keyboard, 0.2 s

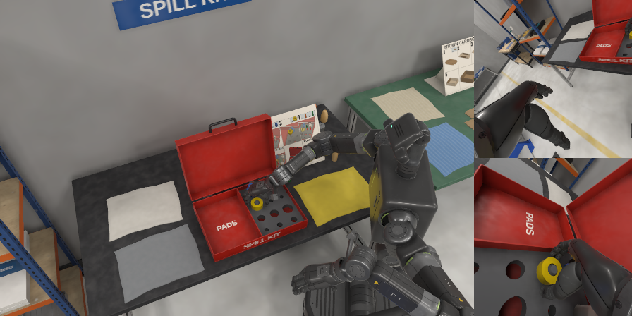R 18 1429 1106, -1 100 1, -98 -2 18, 68, tips 15 5 124, 24 88 126, 6 88 126, -10 41 64, -22 39 57. L 183 1148 562, 0 100 0, 98 0 -19, 96, tips 15 12 123, 21 -106 124, 4 -106 125, -13 -107 122, -28 -104 102. Base. Camera 1484, -4 71 70, 100 5 0

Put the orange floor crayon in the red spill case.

R> r6 ring 0 0 1 little 0 0 1
